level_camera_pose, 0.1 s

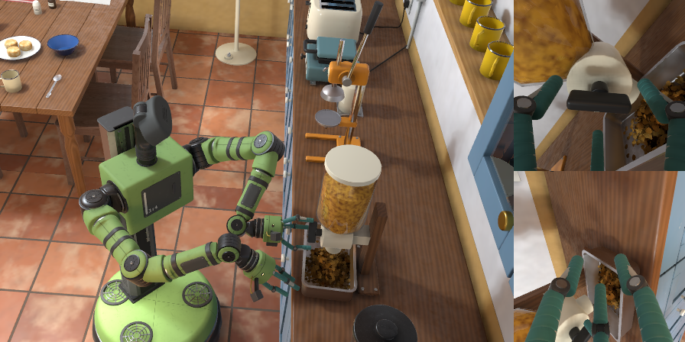R 175 1349 950, 79 60 -9, -58 69 -43, 41. L 243 1326 1138, 100 0 -5, -4 44 -89, 87. Camera 1501, 4 69 73, 100 -6 0
R544837487579560491442569457041 L561831535600500495496544411087

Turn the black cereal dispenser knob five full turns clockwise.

L561832535600500495495493400087
